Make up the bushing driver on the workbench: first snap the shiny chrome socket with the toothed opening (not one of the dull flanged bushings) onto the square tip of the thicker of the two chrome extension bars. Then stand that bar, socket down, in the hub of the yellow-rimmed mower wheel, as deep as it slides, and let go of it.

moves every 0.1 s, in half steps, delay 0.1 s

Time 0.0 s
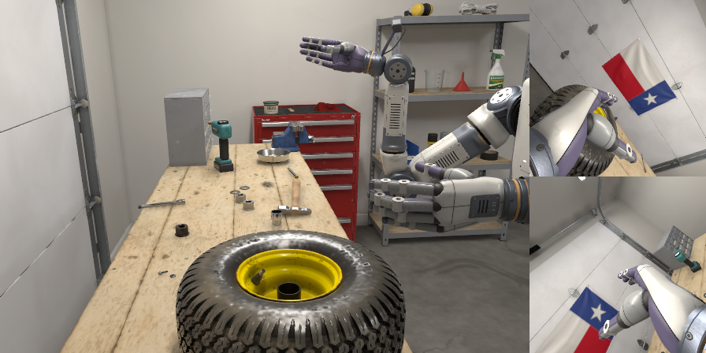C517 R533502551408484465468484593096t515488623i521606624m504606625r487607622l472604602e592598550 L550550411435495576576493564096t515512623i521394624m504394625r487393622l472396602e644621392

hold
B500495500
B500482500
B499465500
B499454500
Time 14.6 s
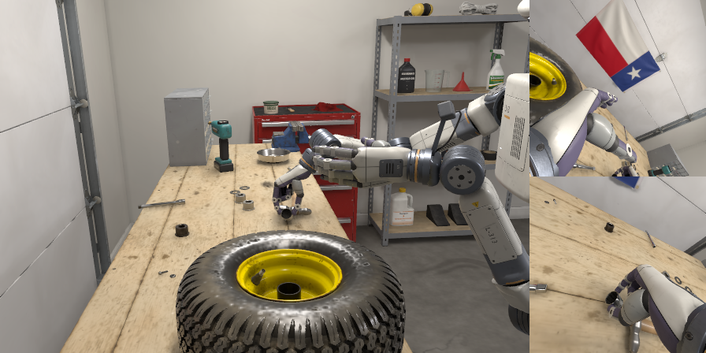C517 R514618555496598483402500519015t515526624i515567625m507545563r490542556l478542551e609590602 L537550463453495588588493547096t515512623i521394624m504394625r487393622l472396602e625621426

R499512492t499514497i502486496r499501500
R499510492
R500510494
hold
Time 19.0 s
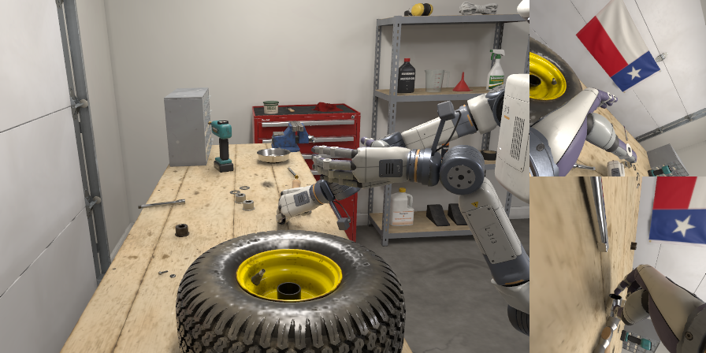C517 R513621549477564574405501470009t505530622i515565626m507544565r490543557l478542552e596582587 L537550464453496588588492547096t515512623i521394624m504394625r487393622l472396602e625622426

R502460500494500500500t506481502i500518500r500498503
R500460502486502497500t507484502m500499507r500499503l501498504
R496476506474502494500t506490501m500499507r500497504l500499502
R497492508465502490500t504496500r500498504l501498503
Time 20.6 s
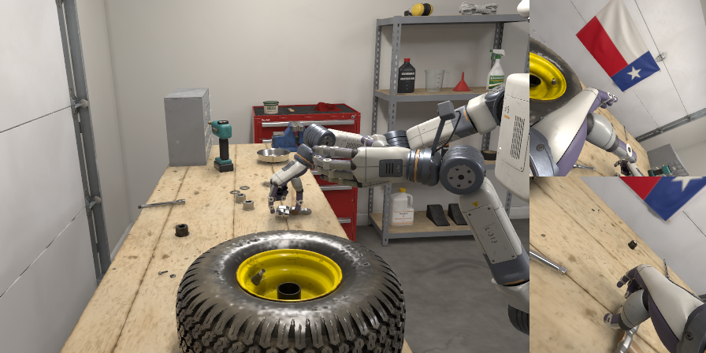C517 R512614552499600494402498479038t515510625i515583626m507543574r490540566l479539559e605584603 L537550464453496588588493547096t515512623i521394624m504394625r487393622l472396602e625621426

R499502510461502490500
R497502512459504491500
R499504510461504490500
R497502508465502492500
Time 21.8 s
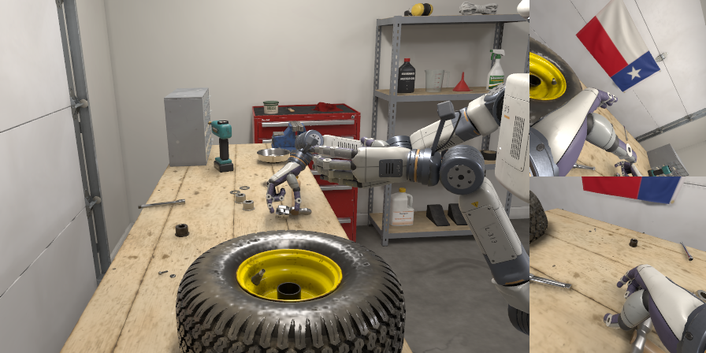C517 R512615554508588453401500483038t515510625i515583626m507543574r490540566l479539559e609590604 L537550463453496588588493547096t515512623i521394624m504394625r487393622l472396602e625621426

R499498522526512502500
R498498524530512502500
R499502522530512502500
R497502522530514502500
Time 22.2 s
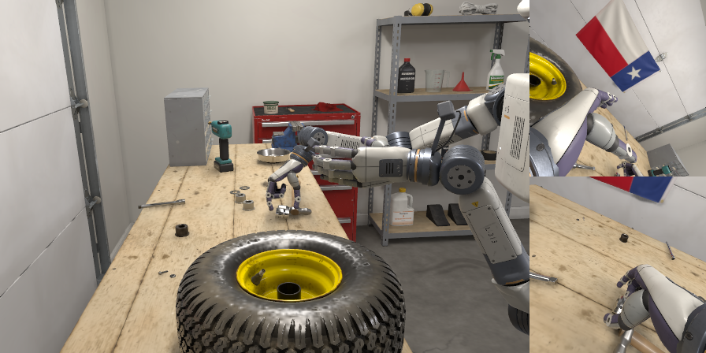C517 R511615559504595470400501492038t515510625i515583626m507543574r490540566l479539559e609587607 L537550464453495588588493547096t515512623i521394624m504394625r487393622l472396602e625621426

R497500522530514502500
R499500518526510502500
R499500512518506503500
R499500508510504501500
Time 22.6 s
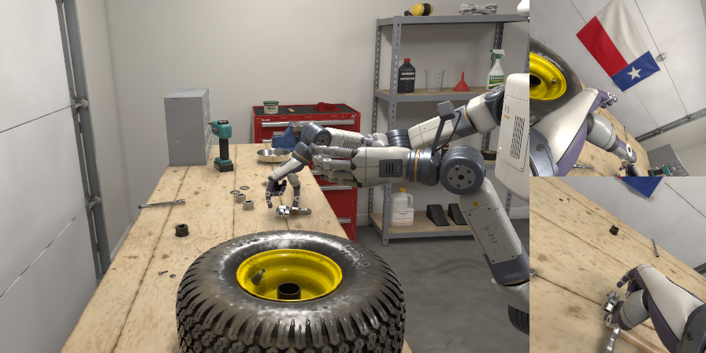C517 R511615564500599489400500500038t515510625i515583626m507543574r490540566l479539559e608584607 L537550463453495588588493547096t515512623i521394624m504394625r487393622l472396602e625621426

R500500504
hold
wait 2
R500504498t500502500i500498500
R500510498502502500500t500507500i500493500m500500498r500500498l500501499
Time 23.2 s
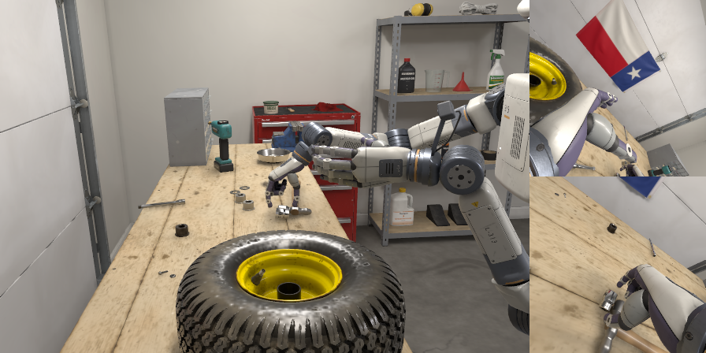C517 R511615565500600492400500502038t515510625i515583626m507543574r490540566l479539559e607584607 L537550464453495588588493547096t515512623i521394624m504394625r487393622l472396602e625621426

R500516496504504500500t500502500i500498500m499500500r500501500l500501500
R500516496504506500500t500506499i500494499m500500499r500500499l500500499
R500514496504506500500t500498500i500502500m500500501r500500501l500500501
R500512496
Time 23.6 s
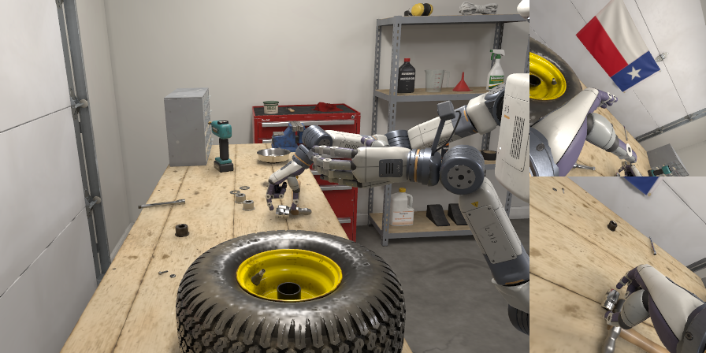C517 R511618564500600493400500504031t515514624i515579625m506543573r490540565l479539559e607585606 L537550464453496588588493547096t515512623i521394624m504394625r487393622l472396602e625621426

hold
hold
hold
Rt500505500i500495500
hold
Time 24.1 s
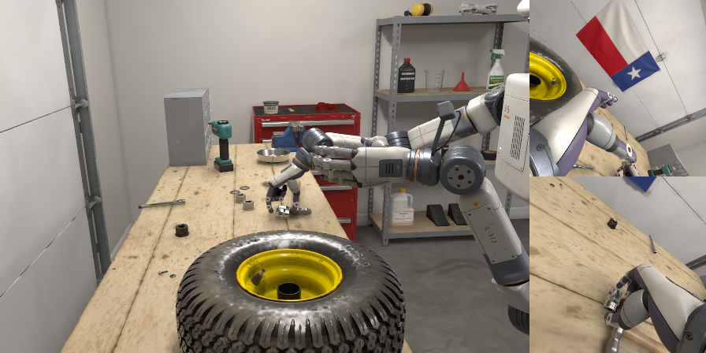C517 R511619564500600495400500505034t515512625i515581626m506543574r490540566l478539560e607585605 L537550464453495588588493547096t515512623i521394624m504394625r487393622l472396602e625621426

Rt500505500i500495500
Rt500504500i500494500
Rt500504500i500494500
Rt500504500i500494500
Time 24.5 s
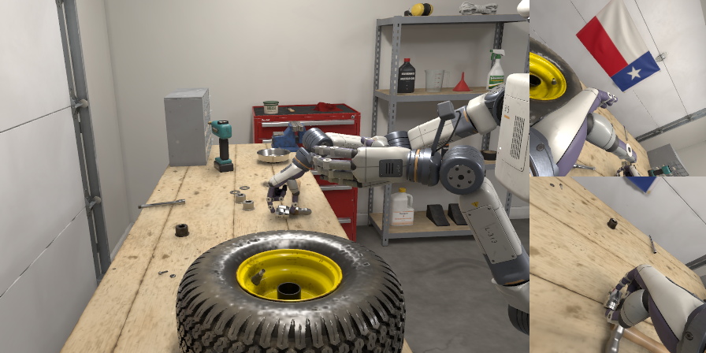C517 R511619564500600495400500505026t515518625i515574626m506543574r490540566l478539560e607585605 L537550463453495588588493547096t515512623i521394624m504394625r487393622l472396602e625621426

Rt500504500i500494500
Rt500501500i500498500
Rt500505499i501495499m500500499r500500499l501500499
Rt500510498i501491498m500500497r500500497l501500497
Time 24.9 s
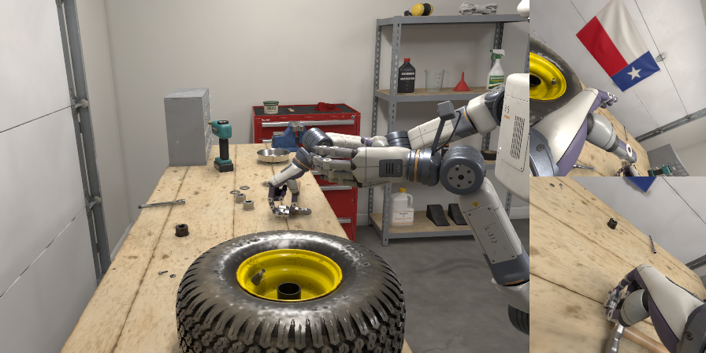C517 R511619564500600495400500505022t515520625i515570626m506543574r490540566l478539560e607585605 L537550464453495588588493547096t515512623i521394624m504394625r487393622l472396602e625621426

Rt500513497i501489497
Rm500500497r500500497l501500497
Rt501511498i501491498m500500497r500500497l500500498
Rt500503500i500497500m500500497r500500497l500500498
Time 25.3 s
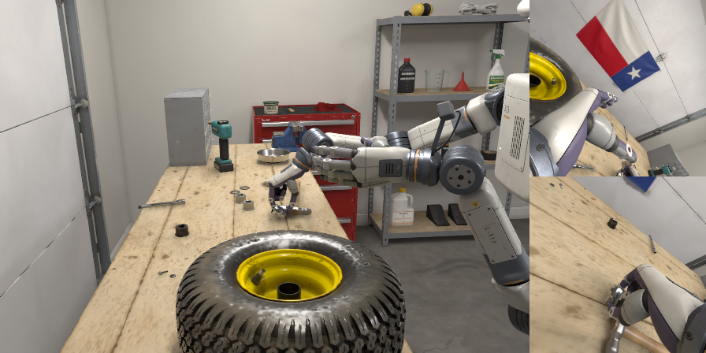C517 R511619564500600495400500505008t515529623i516561624m506543571r490540563l479539557e607585605 L537550464453496588588493547096t515512623i521394624m504394625r487393622l472396602e625621426

Rt500500501i499500501m500500497r500500497l500500498
Rt500501500i500499500r500501498l500501498
Rt500503500i500498500m500501499
Ri500497500r499502499
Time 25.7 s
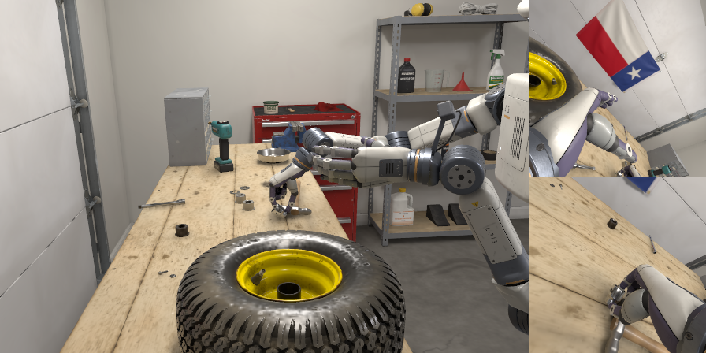C517 R511619564500600495400500505005t515531623i516559624m507543567r490540560l479540554e607585605 L537550463453495588588493547096t515512623i521394624m504394625r487393622l472396602e625621426

Rt500504500m500501499
Rt500505499i500497499
Ri500496499m500500499
Rt500505499r500500499l500501499
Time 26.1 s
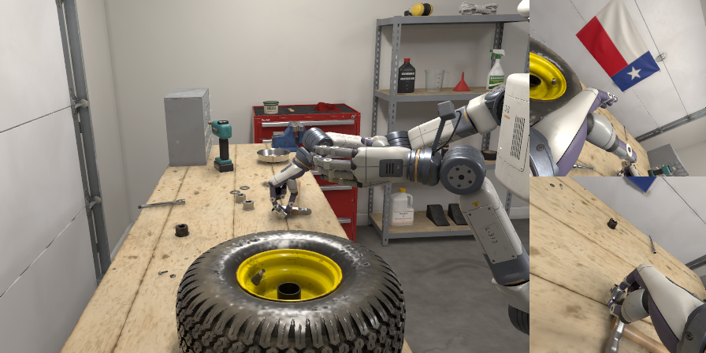C517 R511619564500600495400500505003t515532624i516557624m507544566r490542559l479540553e607585605 L537550463453495588588493547096t515512623i521394624m504394625r487393622l472396602e625621426

Ri500497500m500500499
R500500496t500503499i500499500
R501502490
R503502482500496500500t501502500m500500501r500500501l501499501
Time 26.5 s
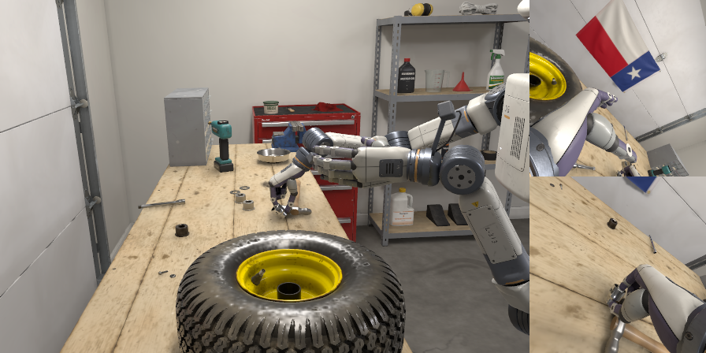C517 R511619564500600495400500506002t515533623i516556624m507544565r490542558l478541553e607585605 L537550464453495588588493547096t515512623i521394624m504394625r487393622l472396602e625621426

R505502478500490500500m500500502r500500502
R505500478500478500500l501499502
R507500478500466500500t500502500m500500502
R507500482500462500500l500500501
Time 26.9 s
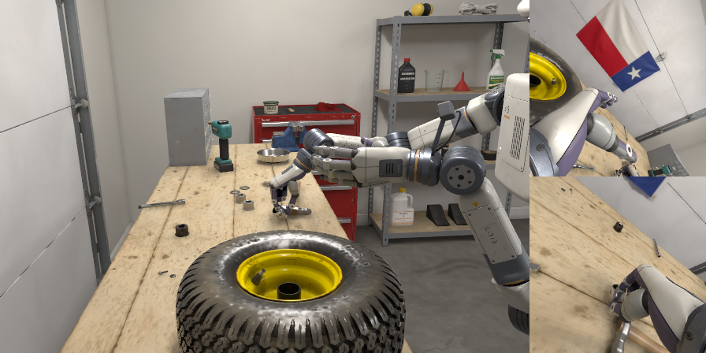C517 R512619560500600495400500498001t516534624i516556624m507544566r490542559l479540554e607586605 L537550463453495588588493547096t515512623i521394624m504394625r487393622l472396602e625621426

R507500482500460500500
R505500482500460500500i500499500
R505500482500460500500
R507500482500460502500i500498500
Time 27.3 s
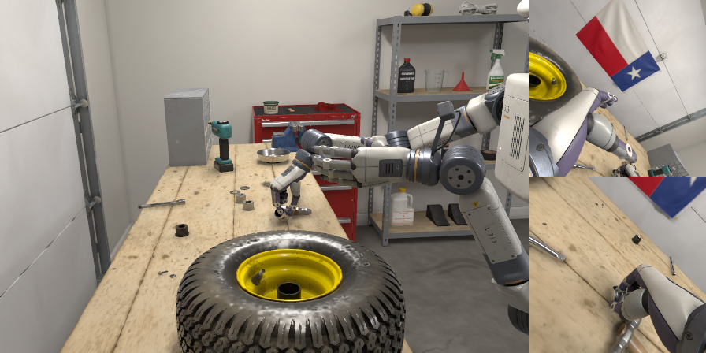C517 R513620556502600495404500470000t516535624i516556624m507544568r490542560l478540555e607585605 L537550464453496588588493547096t515512623i521394624m504394625r487393622l472396602e625621426

R507500482498462502500t500502500
R505500484498468500500
R503500488500476500500t500503499i500498499
R502500494500486500500i501497499
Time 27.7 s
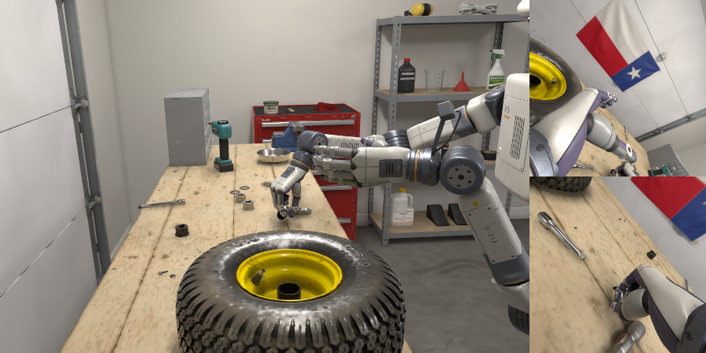C517 R514620552502600496415499447000t516534624i516555625m507544568r490542560l478540555e605584604 L537550464453496588588493547096t515512623i521394624m504394625r487393622l472396602e625621426

hold
R500498500
Ri500498500
hold
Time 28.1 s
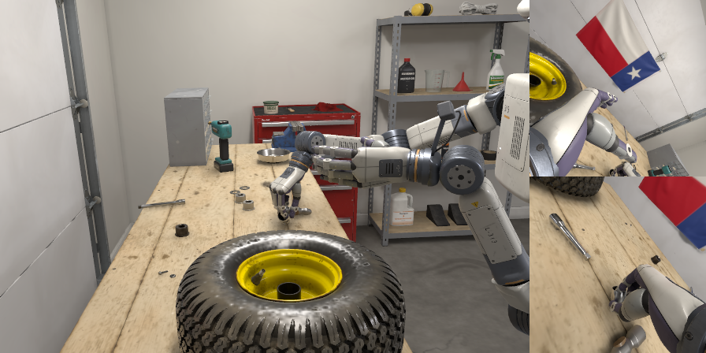C517 R515620551502600496419500441000t516535624i517555624m507544568r490542560l478540555e605584604 L537550464453495588588493547096t515512623i521394624m504394625r487393622l472396602e625621426

Rt500502500i500499500
R500500498t500501500i500500499
R502500494t500498500i500502500
R501500492t500496500i500504500
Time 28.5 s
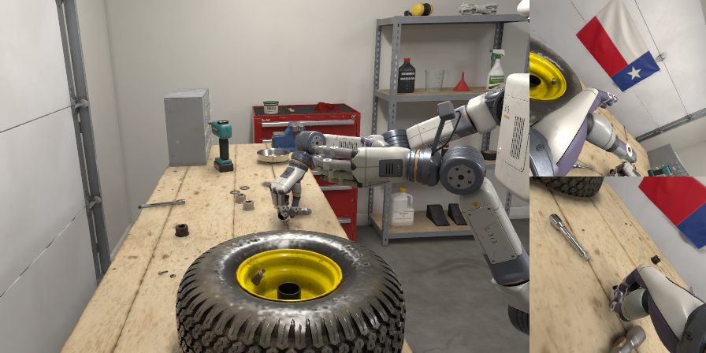C517 R515619551502600496419500441000t516535624i517555625m507544568r490542560l478540555e605584604 L537550463453495588588493547096t515512623i521394624m504394625r487393622l472396602e625621426

R500500494t500490500i500512500m500500501r500500501l500500501e496494500
R500500494t500479500i499526500m500499503r500499503l500500502
R500500496t500480500i499530499m500499504r500499504
R502500494i499522499m500500505r500498503l500500502
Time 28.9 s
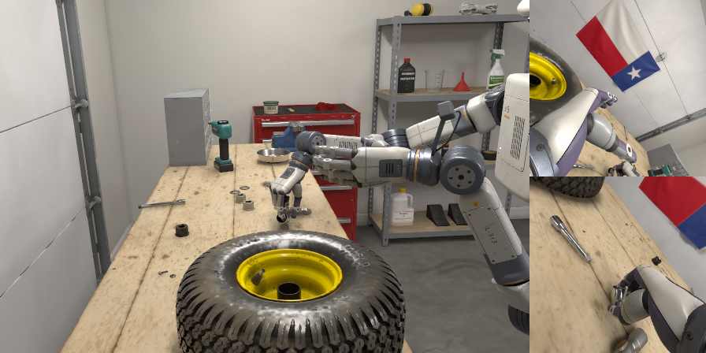C517 R515619550503600496419500441017t515524624i516568625m507544569r490541561l478540556e604583604 L537550463453495588588493547096t515512623i521394624m504394625r487393622l472396602e625621426

R500502494i499509500r500500502
R500502494r500500502l500500502
R500504494t500499500i500496501
R502504494i500495501
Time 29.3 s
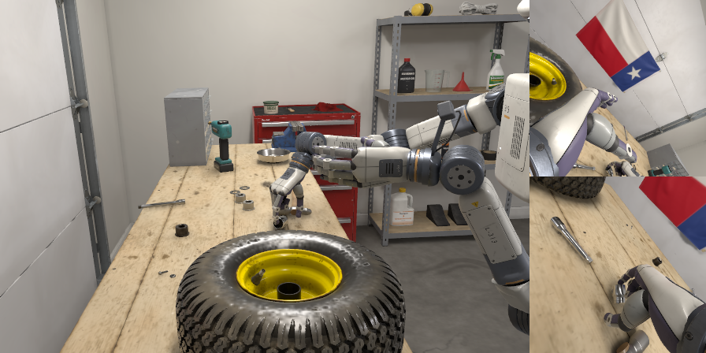C517 R515620549502600496419500442041t515510624i515590625m507544574r490540565l478540558e604583603 L537550464453495588588493547096t515512623i521394624m504394625r487393622l472396602e625621426

R501504492l501499501
R499504492i500498500
R500504494i500499500
R500504494
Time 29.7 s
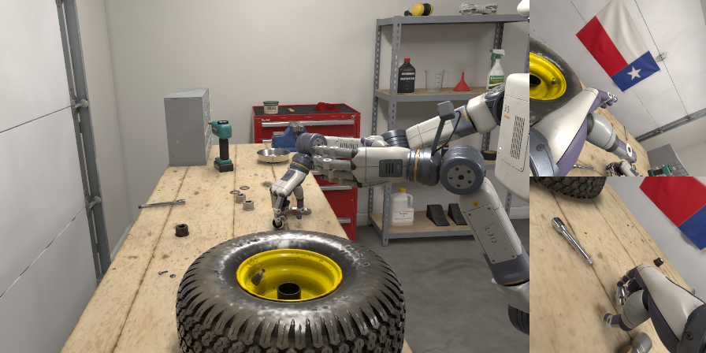C517 R515621547502600496419500442039t515510624i515585626m507544574r490540566l479539559e604584602 L537550464453495588588493547096t515512623i521394624m504394625r487393622l472396602e625621426

R502502494
R501504492
hold
hold
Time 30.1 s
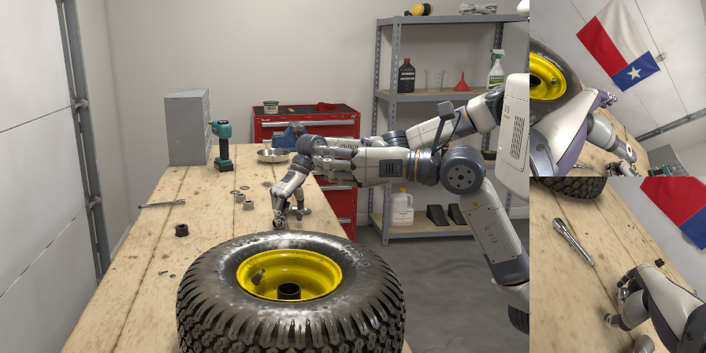C517 R515621546502600496419499442039t515510624i515584626m507544574r490540566l479539559e604584602 L537550464453495588588493547096t515512623i521394624m504394625r487393622l472396602e625621426

hold
R498496496i500499500
R496492494
R495484492
R498478494
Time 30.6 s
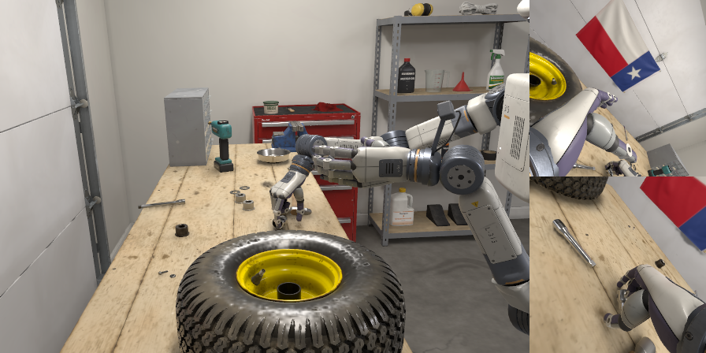C517 R515621545502600496419499441038t515510624i515584626m507544574r490540566l479539559e603584601 L537550464453496588588493547096t515512623i521394624m504394625r487393622l472396602e625621426

R498478496498506498500
R498482500496514496500
R496486500492524495500
R496486502488532495500
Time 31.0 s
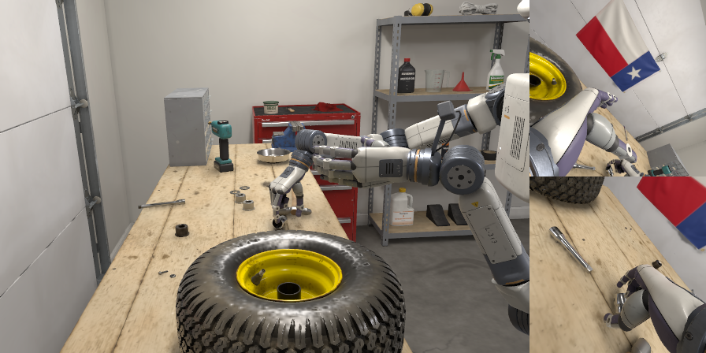C517 R514617544503600494416500445038t515510624i515583626m507544574r490540566l479539559e602582601 L537550463453495588588493547096t515512623i521394624m504394625r487393622l472396602e625621426

R496492502486534497500
R494496504484534499500
R494502506484534501500
R494502506484536501500
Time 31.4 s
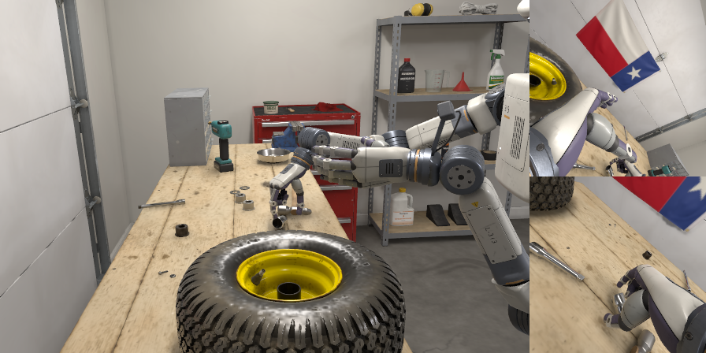C517 R513615544503599484406498466038t515510624i515583626m507544574r490540566l479539559e604584601 L537550463453495588588493547096t515512623i521394624m504394625r487393622l472396602e625621426

R494502504486536501500
R492500505486534499500
R494500504486534499500
R494500504484534501500e510514501
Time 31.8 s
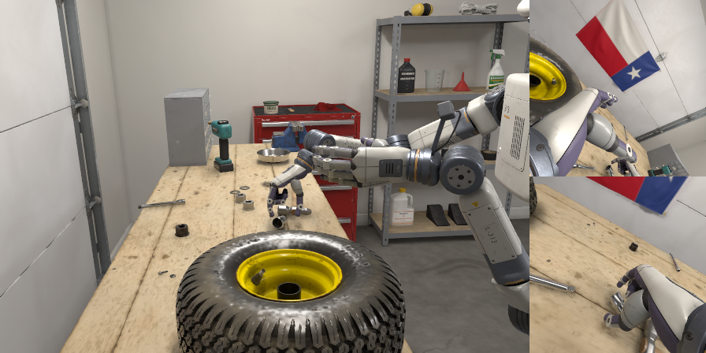C517 R512615545498596473401495491038t515510624i515583626m507544574r490540566l479539559e607588602 L537550464453496588588493547096t515512623i521394624m504394625r487393622l472396602e625621426

R496502504484536501500
R494502506484536501500
R494502504486534499500
R494502502486534499500
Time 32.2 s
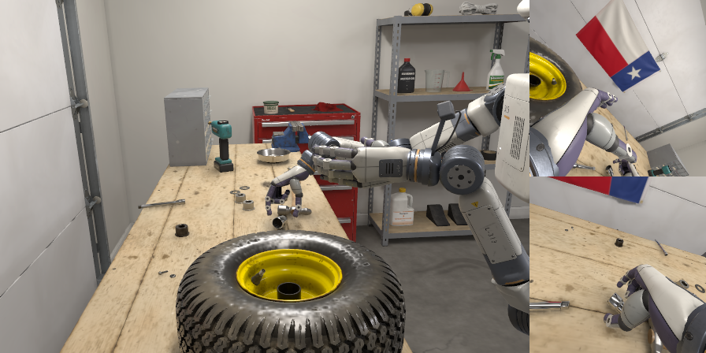C517 R510615546489593464402495517038t515510624i515583626m507544574r490540566l479539559e609592601 L537550464453496588588493547096t515512623i521394624m504394625r487393622l472396602e625621426

R494502504486534499500
R496502504486534501500
R496500504488528501500
R498502502490520501500
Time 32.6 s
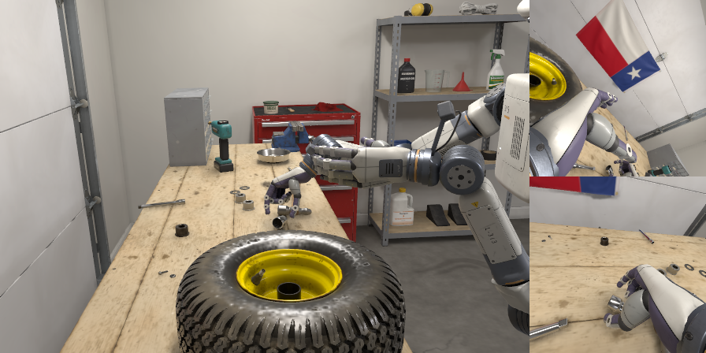C517 R509615547480589458408498540038t515510624i515583626m507544574r490540566l479539559e610596598 L537550463453495588588493547096t515512623i521394624m504394625r487393622l472396602e625621426

R498500502496512500500
hold
hold
hold
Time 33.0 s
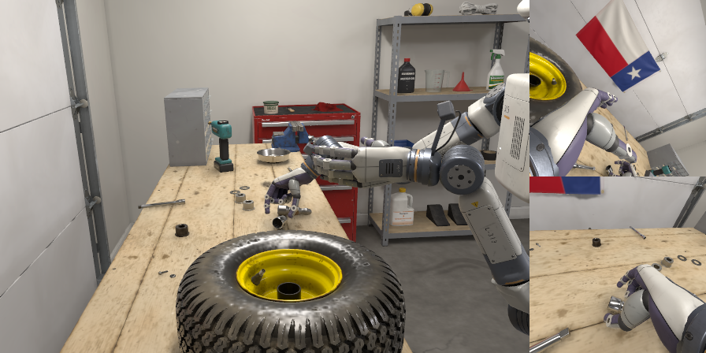C517 R508615547475587457413500549038t515510624i515583626m507544574r490540566l479539559e611597597 L537550464453496588588493547096t515512623i521394624m504394625r487393622l472396602e625621426

hold
R500508500500498500500t500503500i500498500
R498514502500496500500t500505500i500496500m500500498r500500498l500500498
R498524504500496500500t500502500i500498500m499500500r500500501l501500500
R498526504500494500500t500504500i500496500m500500499r500500499l500500499
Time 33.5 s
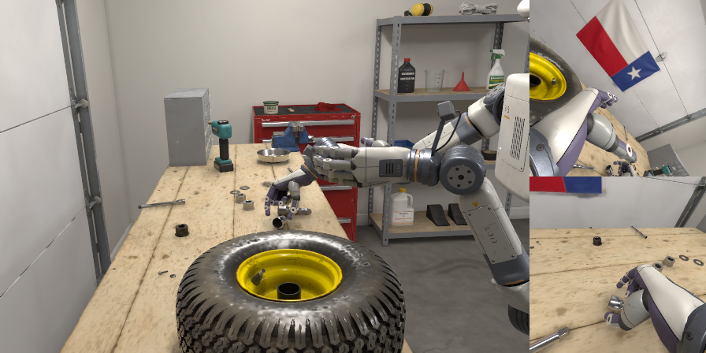C517 R508617547476587457412500548034t515513624i515581626m507544573r490540565l479539558e611598597 L537550463453495588588493547096t515512623i521394624m504394625r487393622l472396602e625621426

R500526504500494500500t499500500i500499500m500500502r500500501l500500501
R500518504500496500500m500500501
R500514502t500499500i500501500
R500508500500498500500
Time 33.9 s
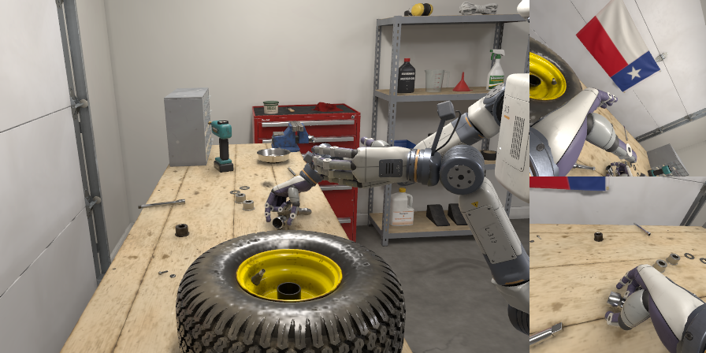C517 R508622548478587456411500545033t515514624i515579626m506544574r490540566l479539559e612599597 L537550464453496588588493547096t515512623i521394624m504394625r487393622l472396602e625621426

R500504500i500501500
hold
hold
Rt500505500i500495500
hold
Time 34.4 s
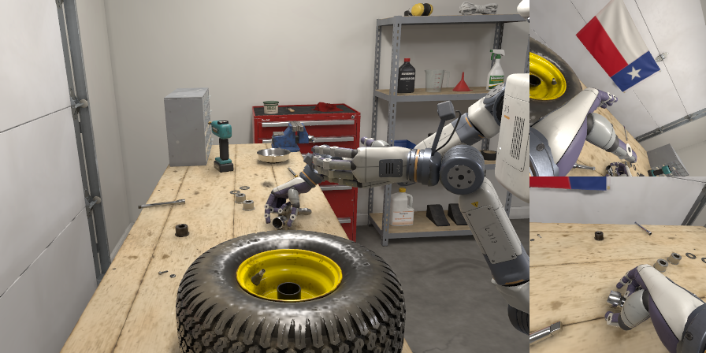C517 R508622548478587456410500544033t515514624i515580626m506544574r490540566l479539559e613599597 L537550464453495588588493547096t515512623i521394624m504394625r487393622l472396602e625621426

Rt500505500i500495500
Rt500504500i500494500
Rt500503500i500494500
Rt500503500i500494500
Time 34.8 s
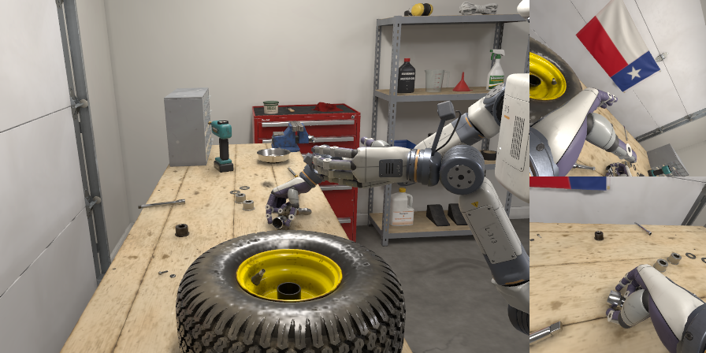C517 R508622548478587456410500544023t515520624i515573626m506544574r490540566l479539559e613599597 L537550464453495588588493547096t515512623i521394624m504394625r487393622l472396602e625621426

Rt500503500i500494500
Rt500504500i500494500
Rt500504500i500496500
Ri500495499
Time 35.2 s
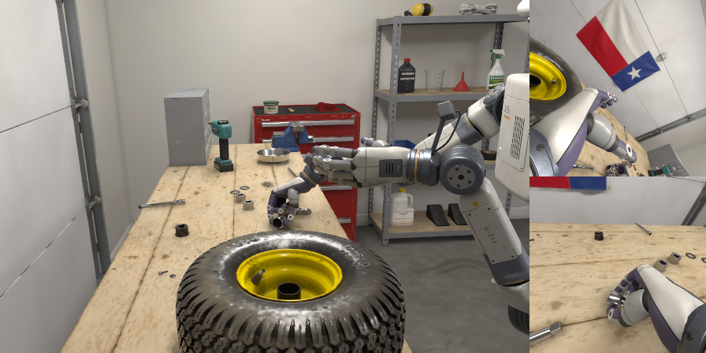C517 R508622548478587456410500544018t515522624i515568626m506544574r490540566l479539559e613599597 L537550464453495588588493547096t515512623i521394624m504394625r487393622l472396602e625621426

Rt500509498i501489497m500500498r500500498l500500498
Rt501516496i502483494m500500497r500500497l501500497
Rt502517496i503483495m500500497r500500497
Rt502519496i503482495m500500497r500500497l501501497
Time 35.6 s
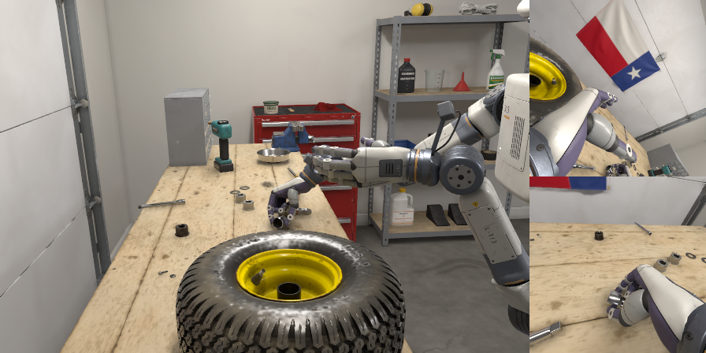C517 R508622548478587456410500544017t515523624i515565625m506544572r490540564l479539557e613599597 L537550464453496588588493547096t515512623i521394624m504394625r487393622l472396602e625621426

Rm500500497r500500497
Rm500500497r500500497l500500498
Rm500500497r500500497l500500498
hold
R500496500502498500500t501516496i502483495m500500497r500501497l500501498
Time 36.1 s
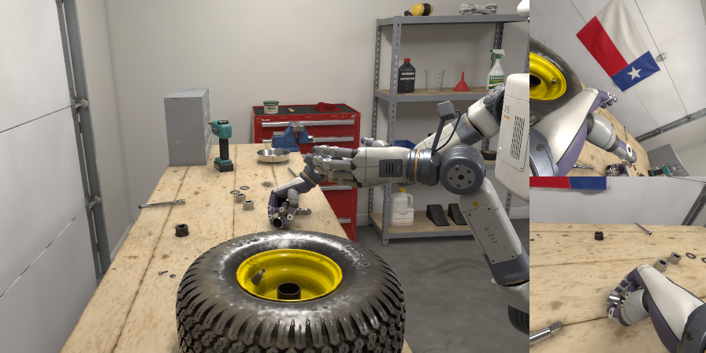C517 R508622548478587456410500544016t515524625i515566626m506544568r490540560l479540554e613599597 L537550463453495588588493547096t515512623i521394624m504394625r487393622l472396602e625621426

R500492500510496499500t501515496i502485495m500500497l500501498
R500488502520492499500t501514497i502485496m500500497
R500486502528488498500i502486496m500501498r500501499l500501499
R502488502534484498500t501513497i502487496e476470506
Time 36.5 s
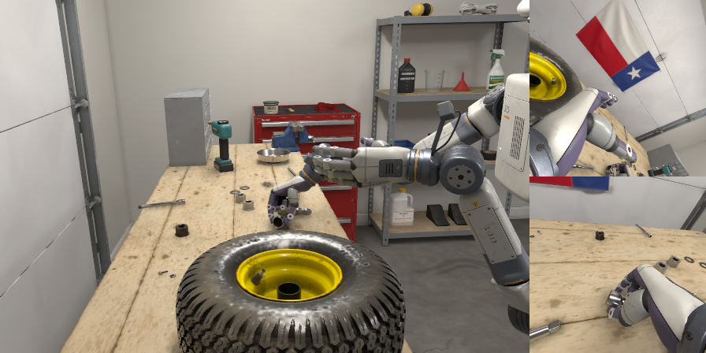C517 R508621548480590461409497541017t515523624i515566626m506544564r490541557l478541552e611598597 L537550464453496588588493547096t515512623i521394624m504394625r487393622l472396602e625621426

R502492502538484498500r499501499
R502496502538484498500r499501499
R502498500536484496500i502488497r499502499
R502498500536484496500t501513497
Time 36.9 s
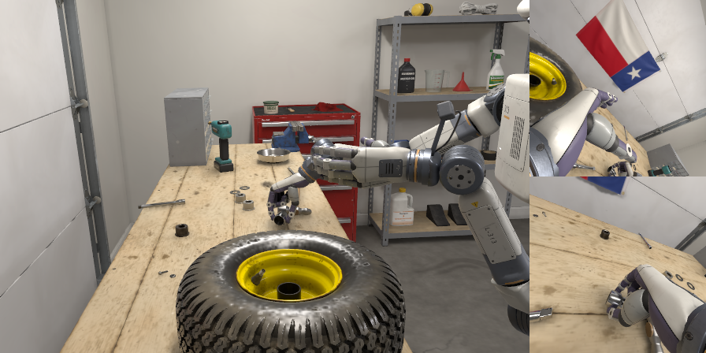C517 R509620549485597483405490529017t515523624i515565625m506545563r490542556l478542551e607592598 L537550464453495588588492547096t515512623i521394624m504394625r487393622l472396602e625622426

R502498500536484498500r500501500
R504498500536484498500
R504498500536484498500
R502500500536484498500
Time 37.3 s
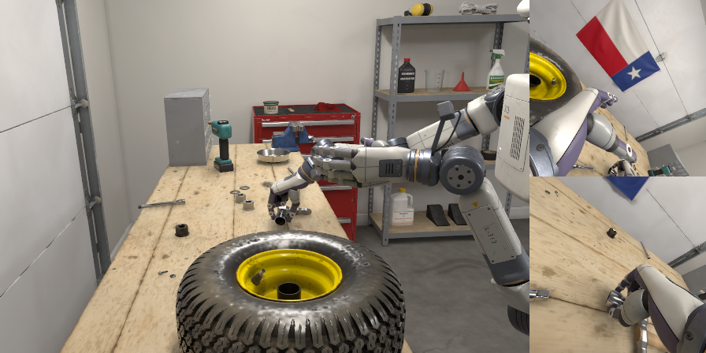C517 R509620550487599507402487515017t515523624i515566626m506545563r490543556l478542551e603588596 L537550464453495588588493547096t515512623i521394624m504394625r487393622l472396602e625622426

R502500502536484498500
R504500502536484498500
R504500502536484498500e486480495
R504500500536484498500
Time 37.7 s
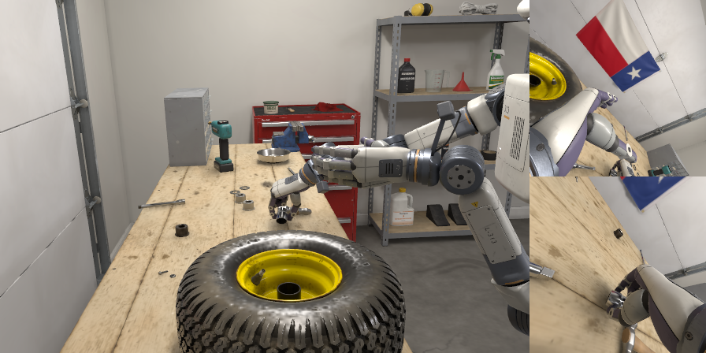C517 R510620552487594530401486500017t515523624i515566626m506545563r490543556l478542551e601585594 L537550463453495588588493547096t515512623i521394624m504394625r487393622l472396602e625621426

R504502500536484496500
R504504500536484496500
R504504502536484498500
R504506504536484498500
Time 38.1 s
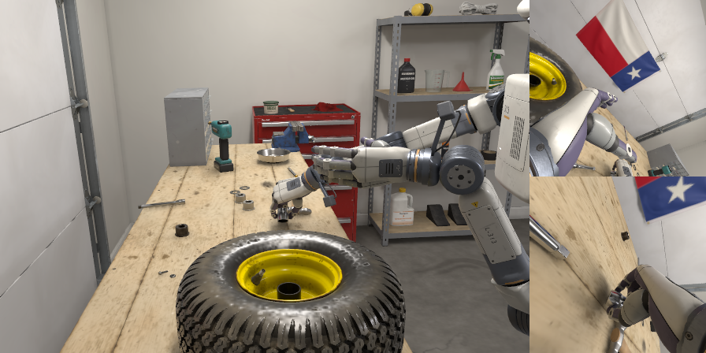C517 R510620552484584552401490486017t515523624i515566626m506545563r490543556l478542551e598582593 L537550463453495588588493547096t515512623i521394624m504394625r487393622l472396602e625622426

R504510502536484498500
R504512502532486498500
R504510500526488498500
R502508500516492499500
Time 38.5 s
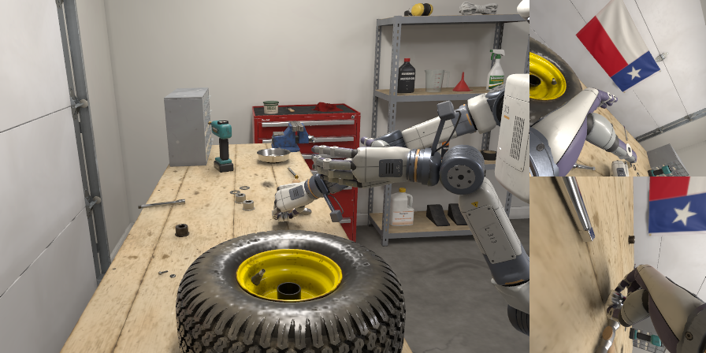C517 R511622554479569569404497473017t515523624i515566626m506545563r490543556l478542551e597581591 L537550464453496588588493547096t515512623i521394624m504394625r487393622l472396602e625622426

R502506498
R504506494
R505506490
R505504488
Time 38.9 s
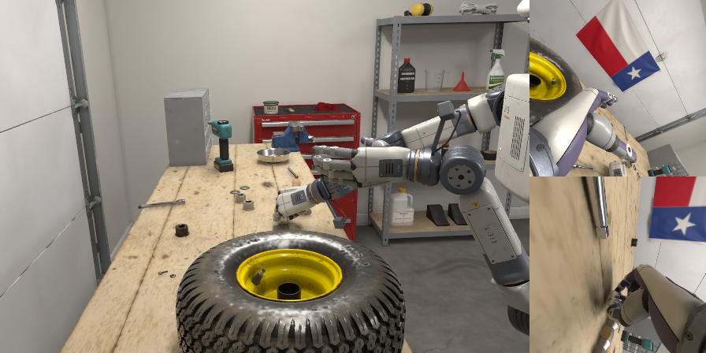C517 R511622553477564573405499470017t515523624i515566626m506545563r490543556l478542551e597582590 L537550464453495588588493547096t515512623i521394624m504394625r487393622l472396602e625621426

R503504490
R503502488
R503502488
R503502488e495496492
